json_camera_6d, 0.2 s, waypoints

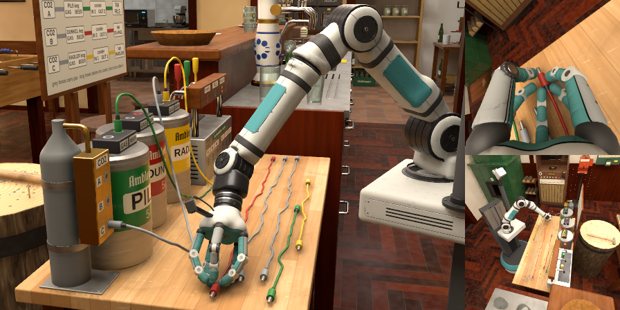R -31 244 1069, -14 86 -49, 14 51 85, 26, tips 0 -27 145, 20 -6 145, 13 17 145, -11 12 144, -18 -6 145. Base. Camera 547, 0 -96 -27
{"arm": {"position": [-0.031, 0.244, 1.069], "rotation": [-0.981, -0.047, 0.188, 0.139, 0.508, 0.850], "gripper": 0.026, "thumb": [0.000, -0.027, 0.145], "index": [0.020, -0.006, 0.145], "middle": [0.013, 0.017, 0.145], "ring": [-0.011, 0.012, 0.144], "little": [-0.018, -0.006, 0.145]}, "base": [0.000, 0.000, 0.000]}

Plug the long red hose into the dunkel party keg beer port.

{"arm": {"position": [-0.030, 0.247, 1.069], "rotation": [-0.981, -0.053, 0.188, 0.134, 0.520, 0.843], "gripper": 0.000, "thumb": [0.000, -0.014, 0.140], "index": [0.003, -0.001, 0.136], "middle": [0.003, 0.003, 0.136], "ring": [0.000, 0.000, 0.136], "little": [-0.001, 0.000, 0.135]}, "base": [0.000, 0.000, 0.000]}
